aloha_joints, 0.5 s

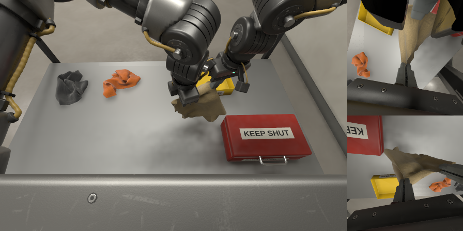R joints 112 27 -111 124 -63 0 -14, 468 -138 312, 17 15 -97, -36 93 8, 2. L joints 110 -8 -107 111 -71 0 137, 429 -30 290, 23 -1 -97, -92 -33 -21, 2. Torso joints 854. Base. Head 0 61. Camera 113 1 732, 49 0 -87, 0 -100 0
[1.922, -0.136, -1.866, 1.937, -1.232, 0.001, 2.388, 0.02, 1.953, 0.469, -1.930, 2.169, -1.095, -0.003, -0.251, 0.02, 0.854, 0.000, 0.000, 0.000, 0.001, 1.065]

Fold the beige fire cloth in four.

[1.925, -0.136, -1.863, 1.944, -1.235, 0.004, 2.395, 0.00, 1.957, 0.468, -1.929, 2.178, -1.099, -0.006, -0.241, 0.00, 0.854, -0.024, 0.000, 0.028, 0.001, 1.065]
